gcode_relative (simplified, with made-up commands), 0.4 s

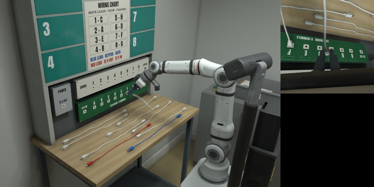R 589 55 176, 64 24 -74, -35 94 0, 11. Base. Camera -236 1134 774, 52 -75 -41, -81 -58 2

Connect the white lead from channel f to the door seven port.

G91 G1 X-7.5 Y-88.6 Z32.4 A0.4 B-0.1 C-14.9 S0.0
